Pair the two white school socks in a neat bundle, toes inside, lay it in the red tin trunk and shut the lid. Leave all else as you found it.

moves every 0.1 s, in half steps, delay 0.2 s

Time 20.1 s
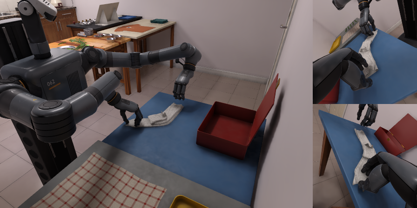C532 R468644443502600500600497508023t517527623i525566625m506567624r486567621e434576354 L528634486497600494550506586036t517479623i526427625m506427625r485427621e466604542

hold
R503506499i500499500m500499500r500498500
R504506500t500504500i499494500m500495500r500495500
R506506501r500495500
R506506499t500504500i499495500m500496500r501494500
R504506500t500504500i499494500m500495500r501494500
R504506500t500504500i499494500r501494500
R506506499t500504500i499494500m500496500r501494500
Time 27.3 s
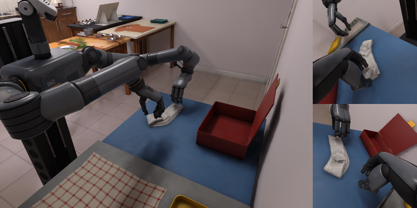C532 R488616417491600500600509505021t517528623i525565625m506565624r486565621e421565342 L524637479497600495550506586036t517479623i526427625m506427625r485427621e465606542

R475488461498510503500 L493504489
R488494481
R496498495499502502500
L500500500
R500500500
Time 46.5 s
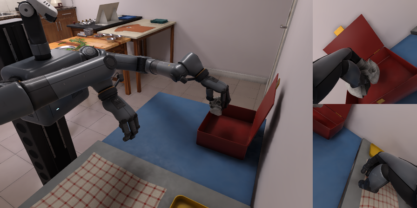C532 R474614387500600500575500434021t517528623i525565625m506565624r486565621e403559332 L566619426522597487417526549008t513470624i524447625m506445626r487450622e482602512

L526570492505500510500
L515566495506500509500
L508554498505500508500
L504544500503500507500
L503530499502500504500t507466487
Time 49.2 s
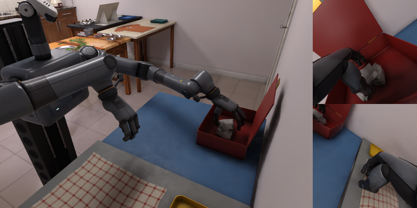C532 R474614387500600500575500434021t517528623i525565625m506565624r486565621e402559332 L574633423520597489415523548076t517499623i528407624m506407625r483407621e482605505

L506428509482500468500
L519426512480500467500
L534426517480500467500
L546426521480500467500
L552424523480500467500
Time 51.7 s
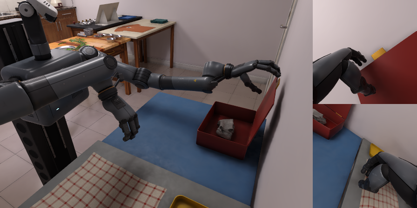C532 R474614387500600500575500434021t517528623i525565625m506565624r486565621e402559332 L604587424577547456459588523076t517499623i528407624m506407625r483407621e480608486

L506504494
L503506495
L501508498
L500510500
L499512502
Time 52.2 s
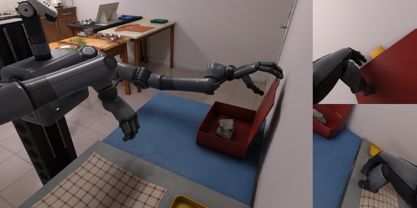C532 R474614387500600500575500434021t517528623i525565625m506565624r486565621e402559332 L606588423577547456459588523076t517499623i528407624m506407625r483407621e480607483

L499510502
L500510500
L500510500
L500500500
hold
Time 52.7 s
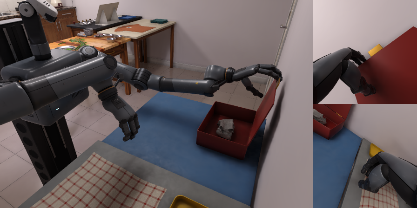C532 R473614387500600500575500434021t517528623i525565625m506565624r486565621e402559332 L605591423577547456459588523077t517499623i528406624m506406625r483406621e480608482

Li500502501
Li500501500
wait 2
L499502502
L495502504
L488502509
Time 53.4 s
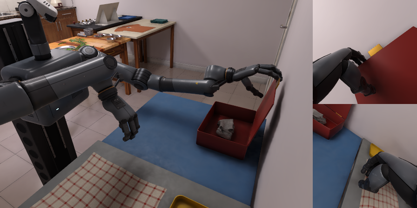C532 R474614387500600500575500434021t517528623i525565625m506565624r486565621e402559332 L605591423577547456459588523076t517499623i528407624m506406625r483406621e480608483

L480500513i500501501
L473500517500502500500
L469498521499506497500
L465500523499510497500i500501500
L462502524498512499500
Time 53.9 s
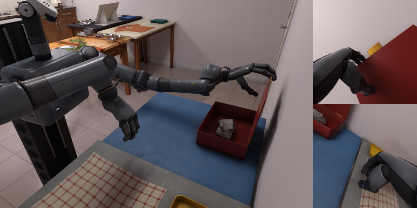C532 R474614387500600500575500434021t517528623i525565625m506565624r486565621e402559332 L600591427576547455460589524076t517499623i528407625m506407625r483407621e478615493

L462506524496512495500
L464508525492512490500
L470502519489512484500
L473496514487510483500
L469494509494506491500
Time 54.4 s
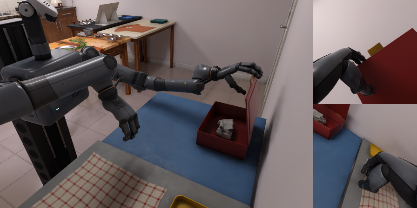C532 R474614388500600500575500434021t517528623i525565625m506565624r486565621e402559332 L589591433574536444471593522075t517499623i528408625m506407625r483407621e474623505

L461494506502502501500
L451496500508500510500
L440502494510498513500
L435510488511496516500
L434518485513496517500
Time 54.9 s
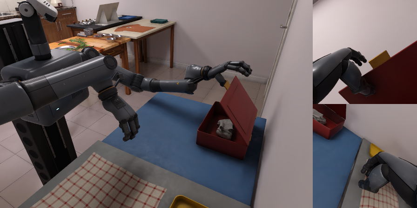C532 R474614388500600500575500434021t517528623i525565625m506565624r486565621e402559332 L576591433572542445466591526076t517500623i528408625m506407625r483407621e469627514

L437528487513496517500
L442538490513496517500t500499501
L450544493512496515500
L457548497512498515500e489492533
L468554502511500516500t499499500e490490531
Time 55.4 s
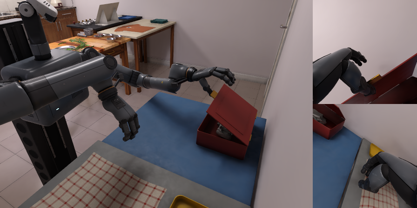C532 R474614388500600500575500434021t517528623i525565625m506565624r486565621e402559332 L562600431567557453453582533076t517500624i528408625m506407625r483407621e465626525

L480552506509500512500e491494523
L488550504506500509500
L495542504505500508500
L496536502
L499532502
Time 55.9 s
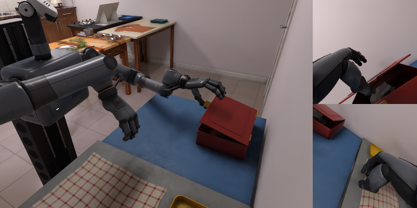C532 R474614388500600500575500434021t517528623i525565625m506565624r486565621e402559332 L556614432561567458445574538076t516500624i528408625m506407625r483407621e462626531

L500526500502500501500t501500500
L500518500
L500514500
L500510500t500499500
L500506500t500498500
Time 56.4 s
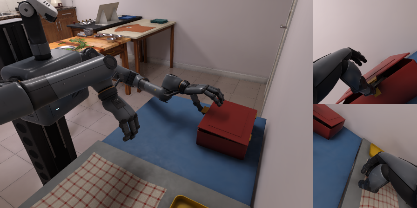C532 R474614388500600500575500434021t517528623i525565625m506565624r486565621e402559332 L556620433560568458444573539077t517500624i528408625m506407625r483407621e460629530

L500504500
L500506500
L500506500
L500506500
L500508500
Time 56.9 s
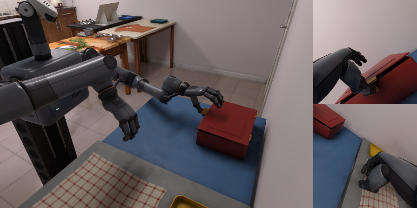C532 R474614388500600500575500434021t517528623i525565625m506565624r486565621e402559332 L556622433560568458444573539076t517500623i528408625m506407625r483407621e459630530

L500510500
L498510499
L492508505
L482508510
L465500518502500501500
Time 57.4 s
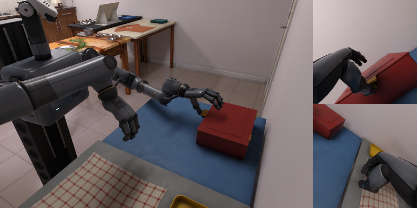C532 R474614387500600500575500434021t517528623i525565625m506565624r486565621e402559332 L555624433560568458444573539075t517499624i528408625m506407625r483407621e458632530

L450490528504500505500t500501500
L437468537509500512500
L430454537513500520500e505412580
L437456529513500520500e506410567
L454468521511500516500
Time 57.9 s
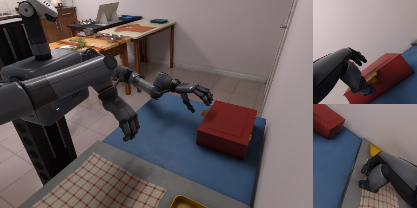C532 R474614388500600500575500434021t517528623i525565625m506565624r486565621e402559332 L540618442553577464437564544076t517500624i528408625m506407625r483407621e455623544

L477482511
L492494505
hold
hold
hold
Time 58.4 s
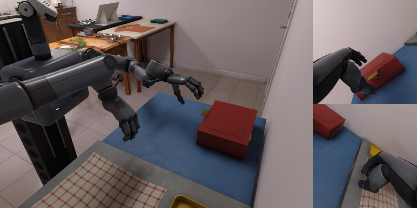C532 R474614388500600500575500434021t517528623i525565625m506565624r486565621e403559332 L535615444549581466434559546076t517500624i528408625m506407625r483407621e455613549

hold
hold
hold
hold
hold
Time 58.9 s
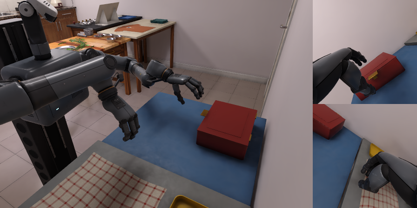C532 R474614388500600500575500434021t517528623i525565625m506565624r486565621e402559332 L535615444549581466434559546076t517500624i528408625m506407625r483407621e455613549

hold
hold
hold
hold
hold
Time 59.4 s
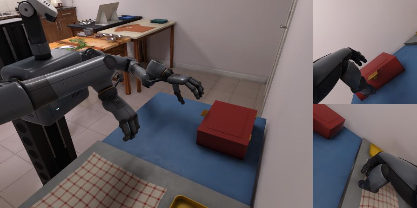C532 R474614388500600500575500434021t517528623i525565625m506565624r486565621e402559332 L535615444549581466434559546076t517500624i528408625m506407625r483407621e455613549

done
